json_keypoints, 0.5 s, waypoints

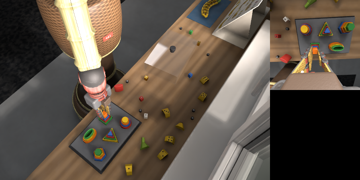R 465 -249 850, -2 0 -100, 17 -99 0, 19. Base. Camera 859 -409 1684, -39 34 -85, 68 74 -2
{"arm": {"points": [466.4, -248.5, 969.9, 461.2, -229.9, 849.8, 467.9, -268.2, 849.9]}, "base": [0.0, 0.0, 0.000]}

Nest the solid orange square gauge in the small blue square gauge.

{"arm": {"points": [466.2, -248.4, 958.3, 463.1, -239.4, 838.2, 466.6, -259.1, 838.3]}}
